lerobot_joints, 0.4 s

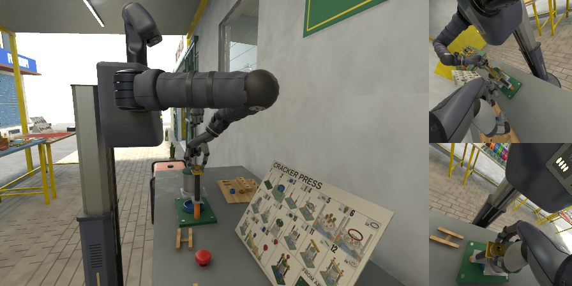R joints 91 29 -106 123 -60 68 98, 260 -52 231, 0 0 -100, -96 26 0, 23, tips 14 27 124, 24 65 125, 6 64 125, -10 40 64, -21 39 58. L joints 116 97 -108 124 128 -90 -77, 290 334 332, 0 0 -100, 30 95 0, 20, tips 16 -22 107, 17 -72 108, 6 -43 74, -10 -40 66, -21 -39 60. Torso joints 848. Base. Camera 162 -871 466, 20 97 -17, 98 -20 1
{"right_j1.pos": 91.1, "right_j2.pos": 28.9, "right_j3.pos": -105.5, "right_j4.pos": 122.7, "right_j5.pos": -59.7, "right_j6.pos": 67.5, "right_j7.pos": 97.8, "right_grip.pos": 24, "right_thumb_x.pos": 14.1, "right_thumb_y.pos": 26.7, "right_thumb_z.pos": 123.7, "right_index_x.pos": 24.0, "right_index_y.pos": 65.0, "right_index_z.pos": 125.0, "right_middle_x.pos": 6.3, "right_middle_y.pos": 64.2, "right_middle_z.pos": 124.9, "right_ring_x.pos": -10.0, "right_ring_y.pos": 40.0, "right_ring_z.pos": 63.7, "right_little_x.pos": -21.2, "right_little_y.pos": 39.4, "right_little_z.pos": 57.6, "left_j1.pos": 115.7, "left_j2.pos": 96.8, "left_j3.pos": -108.1, "left_j4.pos": 124.1, "left_j5.pos": 128.0, "left_j6.pos": -89.9, "left_j7.pos": -76.9, "left_grip.pos": 21, "left_thumb_x.pos": 16.5, "left_thumb_y.pos": -22.4, "left_thumb_z.pos": 106.5, "left_index_x.pos": 16.8, "left_index_y.pos": -71.5, "left_index_z.pos": 107.7, "left_middle_x.pos": 6.3, "left_middle_y.pos": -43.3, "left_middle_z.pos": 74.4, "left_ring_x.pos": -10.1, "left_ring_y.pos": -40.2, "left_ring_z.pos": 65.7, "left_little_x.pos": -21.3, "left_little_y.pos": -39.2, "left_little_z.pos": 59.8, "t1.pos": 848.4, "forward.pos": 0.0, "left.pos": 0.0, "turn_left.pos": 0.0}

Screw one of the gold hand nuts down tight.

{"right_j1.pos": 91.1, "right_j2.pos": 29.1, "right_j3.pos": -105.6, "right_j4.pos": 123.0, "right_j5.pos": -59.8, "right_j6.pos": 67.5, "right_j7.pos": 97.8, "right_grip.pos": 8, "right_thumb_x.pos": 18.7, "right_thumb_y.pos": 58.6, "right_thumb_z.pos": 111.2, "right_index_x.pos": 21.0, "right_index_y.pos": 48.0, "right_index_z.pos": 119.0, "right_middle_x.pos": 5.3, "right_middle_y.pos": 48.2, "right_middle_z.pos": 117.8, "right_ring_x.pos": -9.8, "right_ring_y.pos": 40.8, "right_ring_z.pos": 57.7, "right_little_x.pos": -21.0, "right_little_y.pos": 40.5, "right_little_z.pos": 52.9, "left_j1.pos": 115.7, "left_j2.pos": 96.8, "left_j3.pos": -108.1, "left_j4.pos": 124.2, "left_j5.pos": 128.0, "left_j6.pos": -89.8, "left_j7.pos": -76.8, "left_grip.pos": 21, "left_thumb_x.pos": 16.7, "left_thumb_y.pos": -22.1, "left_thumb_z.pos": 105.9, "left_index_x.pos": 16.1, "left_index_y.pos": -71.7, "left_index_z.pos": 107.5, "left_middle_x.pos": 6.3, "left_middle_y.pos": -43.4, "left_middle_z.pos": 74.8, "left_ring_x.pos": -10.2, "left_ring_y.pos": -40.1, "left_ring_z.pos": 65.7, "left_little_x.pos": -20.8, "left_little_y.pos": -39.3, "left_little_z.pos": 59.2, "t1.pos": 848.4, "forward.pos": 0.0, "left.pos": 0.0, "turn_left.pos": 0.0}
